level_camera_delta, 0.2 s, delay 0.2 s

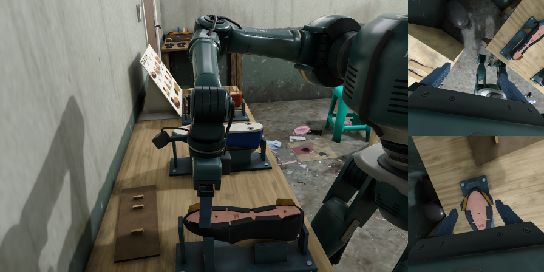R -20 393 514, -9 100 0, -6 -1 100, 86. L 282 137 305, 0 100 0, -44 0 90, 110. Base. Camera 541, -2 43 90, 100 5 0

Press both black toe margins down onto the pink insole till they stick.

R500506500500500500507 L500500500 B500500500
